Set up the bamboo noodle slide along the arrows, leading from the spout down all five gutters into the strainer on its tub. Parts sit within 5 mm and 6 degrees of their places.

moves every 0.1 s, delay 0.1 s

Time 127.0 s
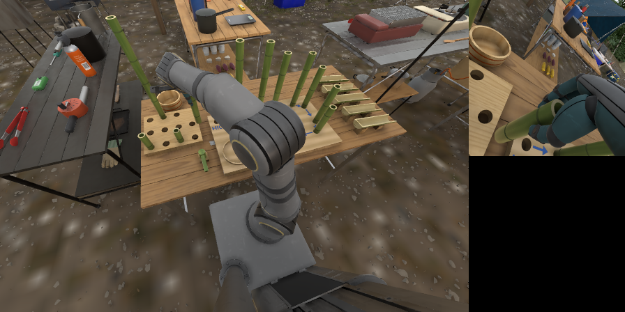C559 R462603378501600506504494600021t513522604i518556605m503556605e514548289 E483559

R571500492502519498500
R570500492503519498500
R570500492503518498500
R570499491502518498500
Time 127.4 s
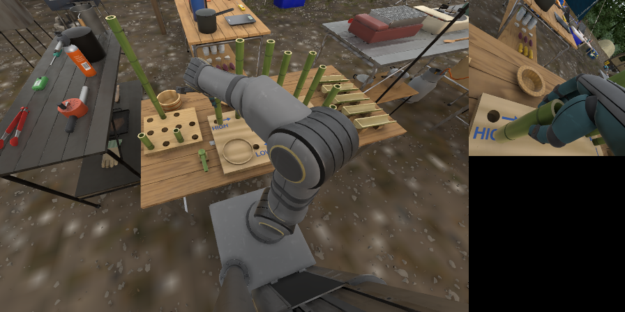C559 R486603375503600508525491596021t513522604i518556605m503556605e527545283 E483559

R571499491502519497500
R570498491502519497500
R569497491502519497500e526504484
R569497490502519497500
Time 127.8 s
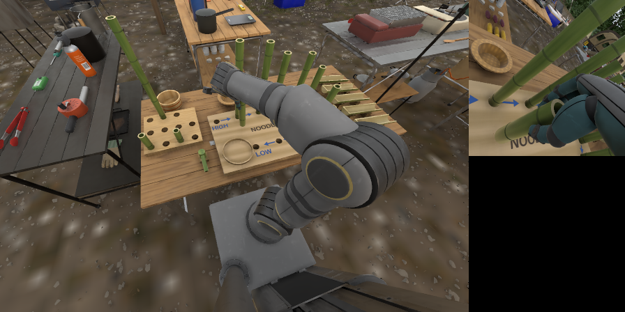C559 R510603372508599510545487588021t513522604i518556605m503556605e538546277 E483559

R569498490501519497500
R569499490501519497500
R569499490501519497500
R568501490502519497500
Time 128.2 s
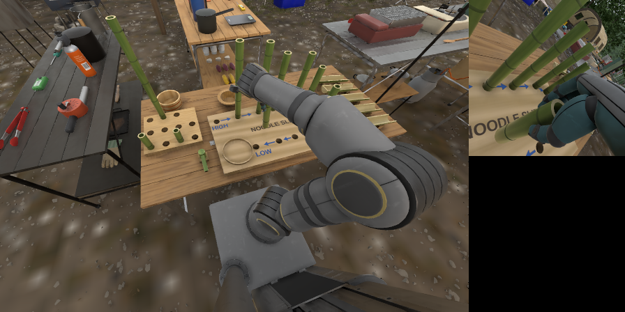C559 R534602369513599510563484576021t513522604i518556605m503556605e545547271 E483559

R566504491502519497500
R556509492501518497500e499499499
R545514494501517497500
R530517496501513498500
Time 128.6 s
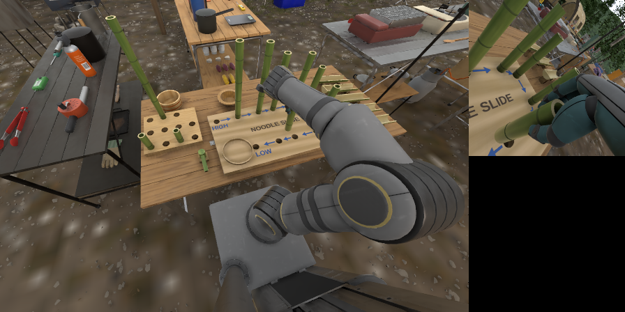C559 R556603365518598509578481560021t513522604i518555605m503556605e546548268 E483559

R518518498501509498500
R508514499500505499500
hold
hold
